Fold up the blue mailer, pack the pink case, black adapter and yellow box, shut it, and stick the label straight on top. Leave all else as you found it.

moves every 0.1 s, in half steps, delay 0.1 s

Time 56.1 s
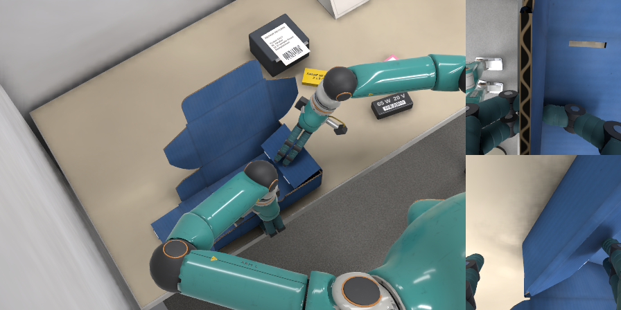C561 R506864453454589497467479408126t500425646i512571648m488574647e606818463 L489881409500600501446499584000t500506627i512491628m488491628e451792351

R484506507509476538500i500496501
R484506504508476537500i500496501
R484506501507474533500i500497501
R484504496504472530500i500497501
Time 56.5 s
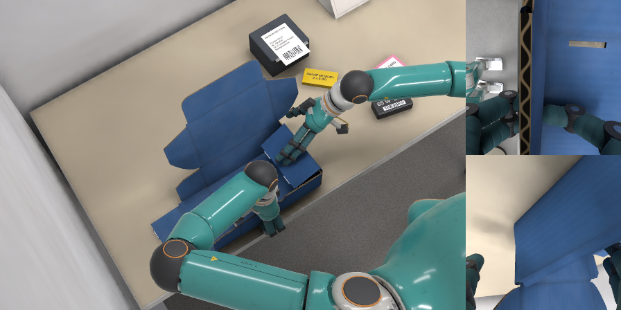C561 R502864454433574491490479403126t500425646i512572647m488574647e616825463 L489881409500600501446499584000t500506627i512491628m488491628e451792351

R486504491503470525500i500498501
R489506486503470520500i500501500
R495504480503476514500
R502504479503484509500i500503499
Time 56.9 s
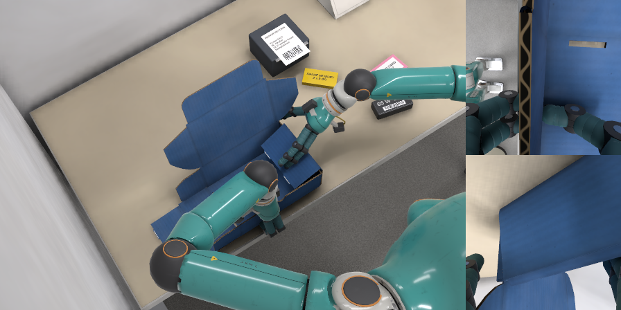C561 R499864451425562477514480403126t500425646i512570648m488574647e619829462 L489881409500600501446499584000t500506627i512491628m488491628e451792351

R509502477503490506500i500503499
R513502479503496503500
R510502485i500504498
R506502489503500500500
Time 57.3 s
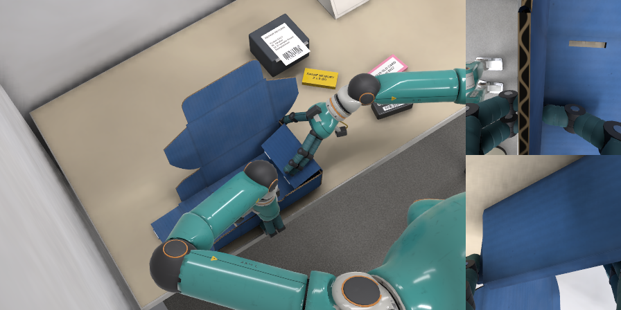C561 R501863447424559474520483403126t500423645i512571648m488574647e621831461 L489881409500600501446499584000t500506627i512491628m488491628e451792351

R503502492i500504498
hold
R501504496499498499500t500505502
hold
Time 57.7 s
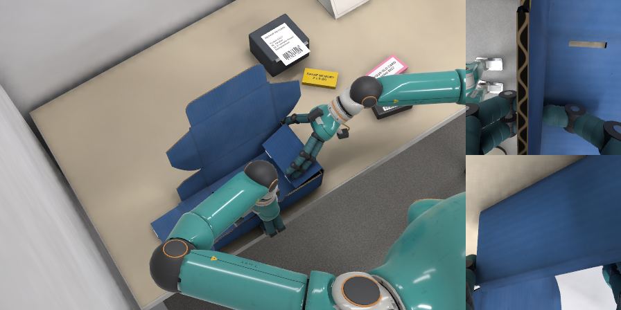C561 R502863445424560475520484403126t500422644i512575646m488574647e622831461 L489881409500600501446499584000t500506627i512491628m488491628e451792351

Rt500505502
Rt500505502
R500502494t500506502
R500502489
